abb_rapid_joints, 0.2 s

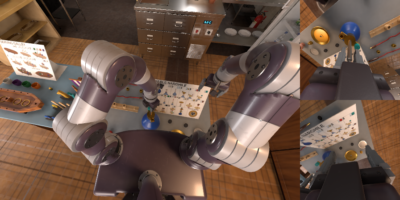R joints 22 -1 27 110 0 37 -1, 378 -318 396, 13 -5 -99, -36 -93 0, 94. L joints -36 9 32 113 0 26 167, 310 9 300, 0 0 -100, 75 66 0, 28. Torso joints 776. Base. Camera 7 1 935, 49 2 -87, 4 -100 0
T_ROB_R: MoveAbsJ [22.1,-1.4,27.2,109.6,0.3,36.7,-1.0], vmax, fine, tool0;
T_ROB_R: g_MoveTo 94.0;
T_ROB_L: MoveAbsJ [-35.6,9.4,32.1,112.7,0.1,25.8,166.8], vmax, fine, tool0;
T_ROB_L: g_MoveTo 28.1;
Set_torso [776.5];
Set_base [0.0,0.0,0.0];

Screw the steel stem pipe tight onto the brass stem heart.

T_ROB_L: MoveAbsJ [-35.8,9.7,32.0,112.3,0.1,25.9,166.9], vmax, fine, tool0;
T_ROB_L: g_MoveTo 0.1;
Set_base [0.1,0.0,0.0];
